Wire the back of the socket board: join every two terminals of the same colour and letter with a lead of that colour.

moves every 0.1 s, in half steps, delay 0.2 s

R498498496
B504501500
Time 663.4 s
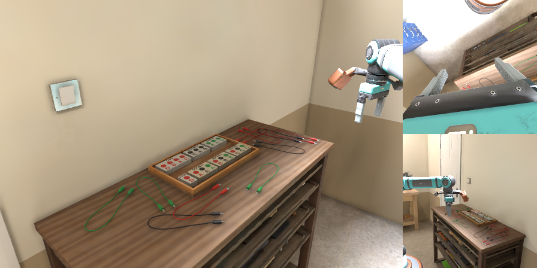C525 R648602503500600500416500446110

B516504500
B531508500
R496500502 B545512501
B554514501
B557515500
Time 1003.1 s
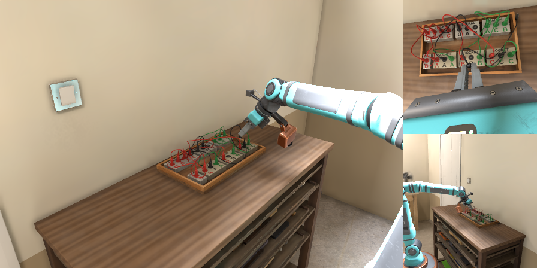C525 R536623517451581532554500584009

hold
hold
hold
hold
R492506506
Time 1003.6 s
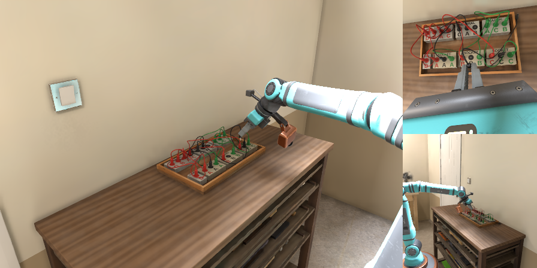C525 R536623517451581532554500584009

R480516515
R465536526
R456554530499500503500
R455570526
R460578519501500502500
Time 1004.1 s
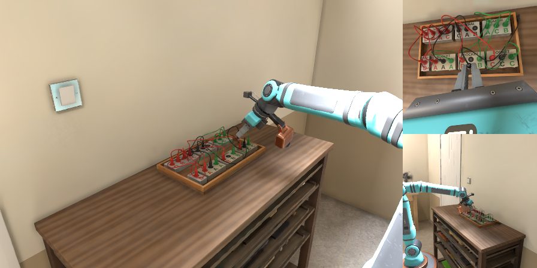C525 R532626520451581532554500584009

R472568512
R483554505
R492536501
R497524499
R501520497
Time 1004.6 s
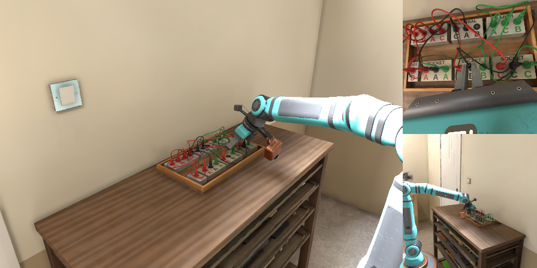C525 R525641524450580532554500584009

R501516497
R502518499
R502520499
R501526497
R501526497
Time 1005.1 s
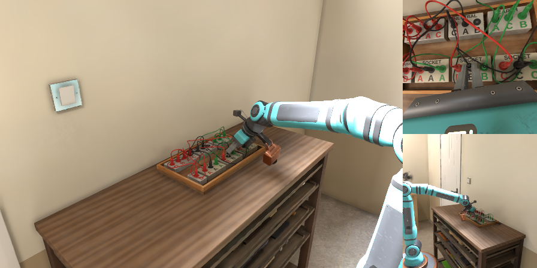C525 R525645524450580532554500584009

R499524498
hold
R499510498
R499504498
R499500498
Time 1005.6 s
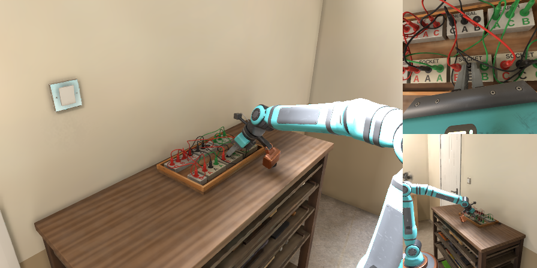C525 R525647524449579533554500584009

R499498498
hold
hold
hold
hold
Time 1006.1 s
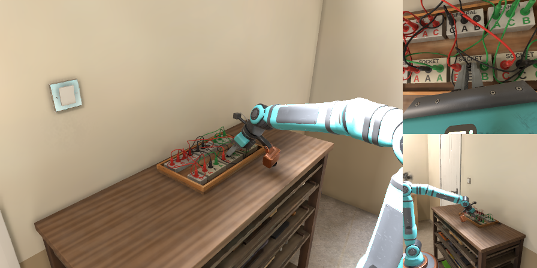C525 R525647524450580532554500584009

R499498498500500500510
R499498498500500500509
hold
R502496499
hold
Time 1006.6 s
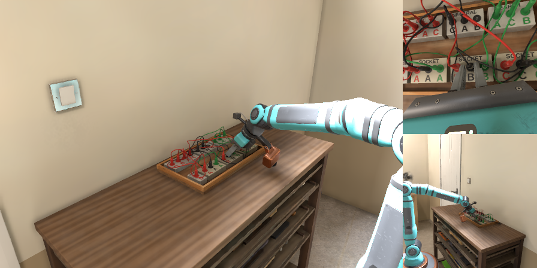C525 R525648524450581532554500584018

R508484494500494500500
R515468489500486500500
R523448483500464500500
R529438481498442496500
R530436483498422494500
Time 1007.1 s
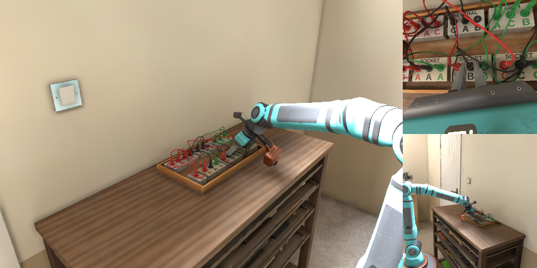C525 R527643523448581528547500588018

R527442486498410490500
R524450494498406490500
R521456504499404487500
R518462512501404487500
R519468518505404487500
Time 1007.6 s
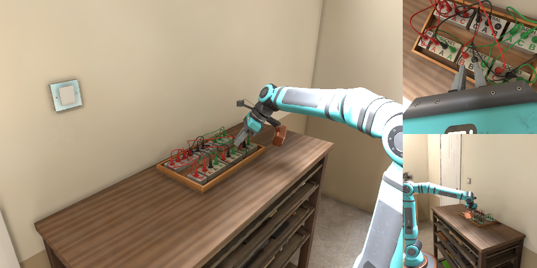C525 R532633521446584497494500600018

R516472521506406489500
R514474522508406488500
R512476523509406490500
R510478524510406489500
R510480524512406493500
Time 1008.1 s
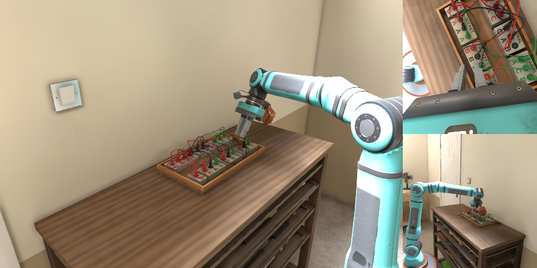C525 R536626526470590468426500568018

R509482525513406494500
R509484526514406496500
R508486527514408498500
R508488527515408500500
R508488527514408503500
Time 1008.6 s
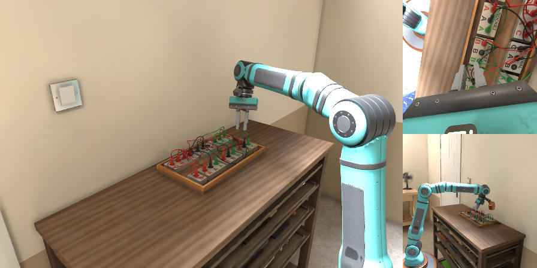C525 R538623532498594466400500505018

R508490527514406503500
R508492527513406505500
R506492528512406508500
R506492528511406510500
R504494529509406511500
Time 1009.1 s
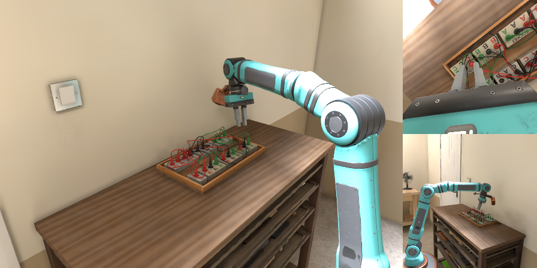C525 R539621537514597479416500446018

R504496529509406511500
R502498530507406512500
R502498530506406513500
R503498531503406512500
R503498531500408511500
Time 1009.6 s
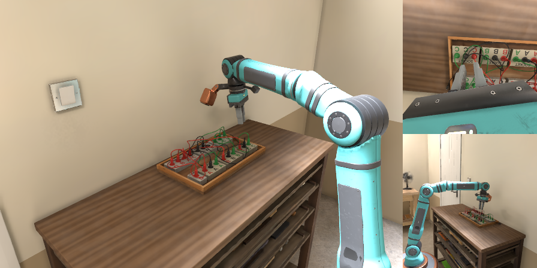C525 R540621544515599495470500405018

R503500531498408512500
R501502532498406512500
R501506532496406511500
R499508533497406508500
R497512534494406507500
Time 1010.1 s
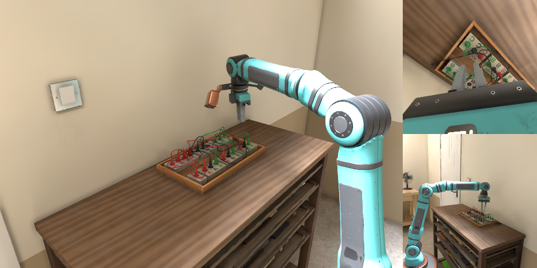C525 R540621551506600503538500408018

R495514533496406506500
R492518532495406504500
R492524532496406502500
R489534531498406501500
R489542529498406501500
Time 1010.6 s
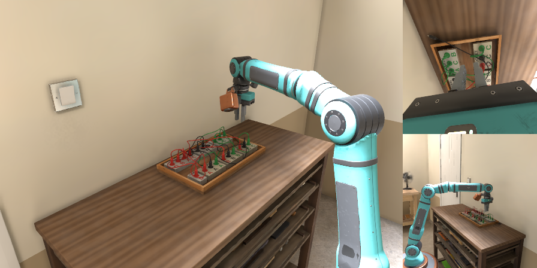C525 R539625559500600501592501460018

R488550523500414500500
R491556519500426500500
R492556512502446499500
R496548506500468500500
R498530501500484500500
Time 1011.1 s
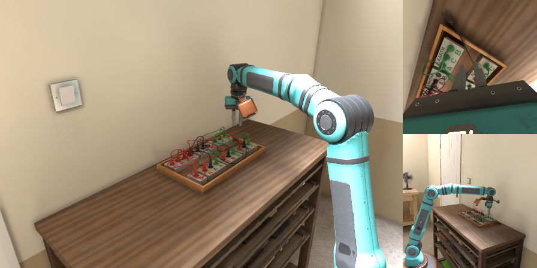C525 R537635564499600500599501515018

hold
hold
hold
hold
hold
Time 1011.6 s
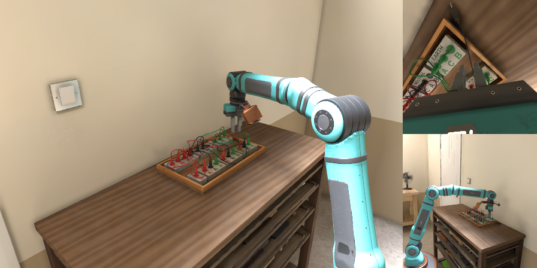C525 R536640565499600499597501525018

R501512497502502499496
R501528497
R501546497
R501552497
R501546497499500498500
R503532497
R501518497
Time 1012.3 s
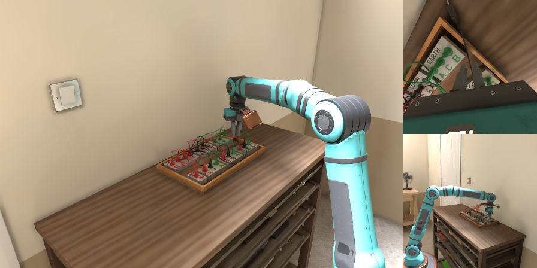C525 R536648565500600500597500524014

R501506497
hold
hold
R501496497502500499486
hold
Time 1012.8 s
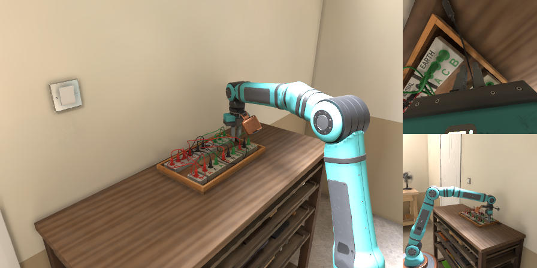C525 R536652565500600500597500524014

hold
R499498498
R499494498
R500476500
R503450503501500502500
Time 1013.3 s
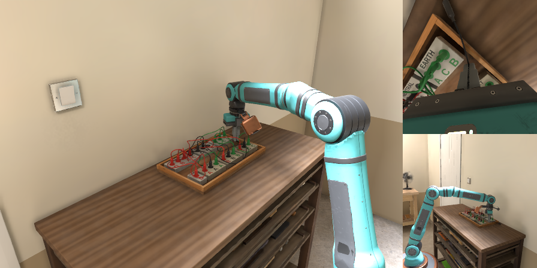C525 R536652565501600500597499525001

R509414505
R514386507501504502500
R519368509500508500500
R522362510500514500500
R528362510500518500500
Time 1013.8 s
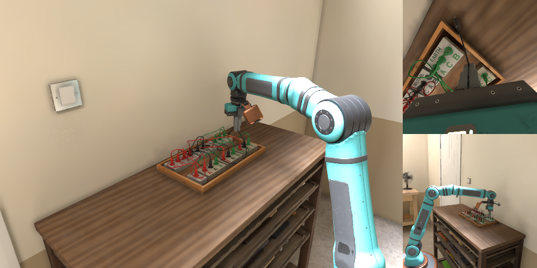C525 R539632566500600501598500522001

R534364507500522500500
R546368495500526500500
R555376481500528500500
R565392454500530500500
R574412430500528500500
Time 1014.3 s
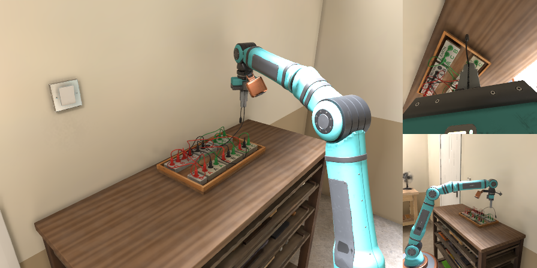C525 R546607567500600500600500507001

R583444409500526500500
R584472398500522500500
R582500397500516500500
R575514402
R557520421499504498500
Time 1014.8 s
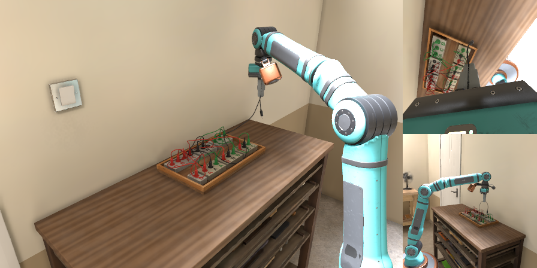C525 R565596548500600500599500488001

R541516443499502498500
R520510470
hold
hold
hold
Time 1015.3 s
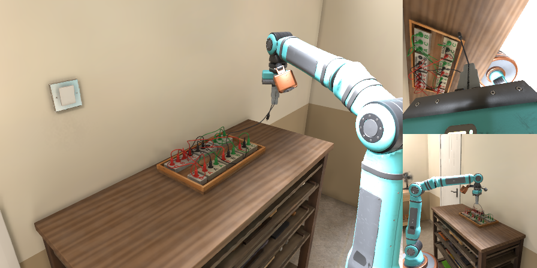C525 R571599539500600500599500487001

hold
hold
R500496496
hold
hold
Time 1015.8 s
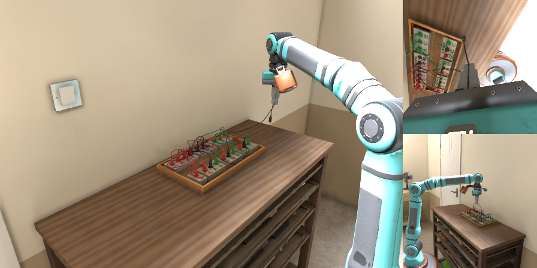C525 R571599539500600500599500487001

hold
hold
hold
hold
hold
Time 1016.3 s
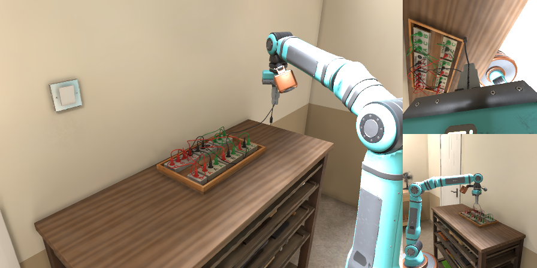C525 R571599538500600500599500487001

hold
hold
hold
R503510488
R509526476
R517550460
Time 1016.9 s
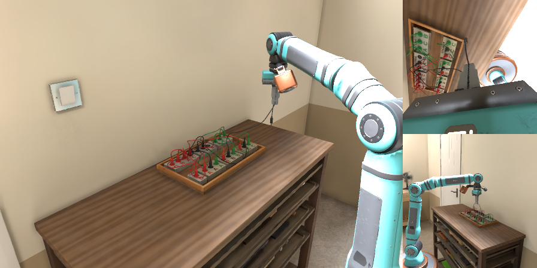C525 R571599538500600500599500487001

R521568449
R522582445501504502500
R518588446500506500500
R513592451500508500500
R507596456500508500500
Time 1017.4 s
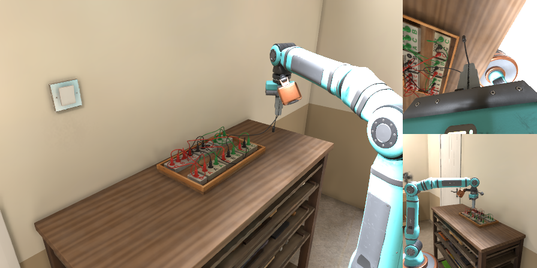C525 R575612530500600500599500486001

R501598458500510500500
R497598458500510500500
R492596458500512500500
R491596454500510500500
R488594453500508500500
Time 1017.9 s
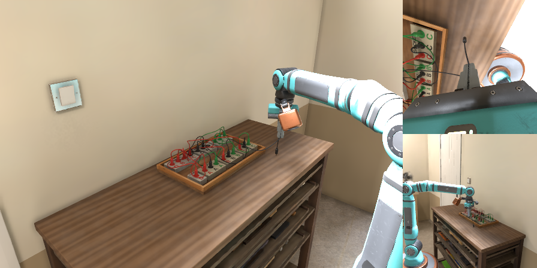C525 R576633521500600500598500479001

R488590448500506500500
R488582453
R490570456498504501500
R492550466
R494532476
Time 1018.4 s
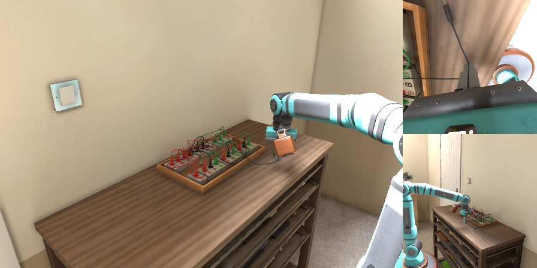C525 R573653511500600501597500474001

R496516486
hold
hold
hold
hold
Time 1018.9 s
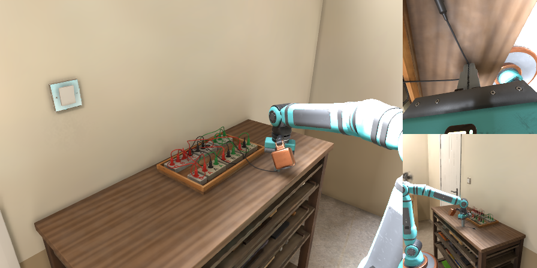C525 R572659508500600500596500473001

hold
hold
hold
hold
hold
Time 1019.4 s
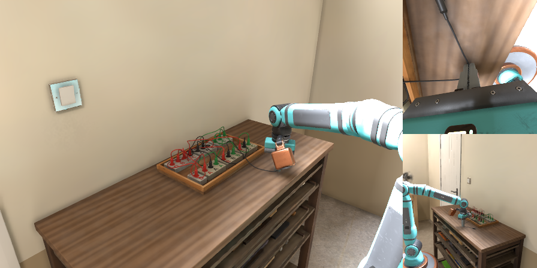C525 R572659508500600500596500473001

hold
hold
hold
hold
hold
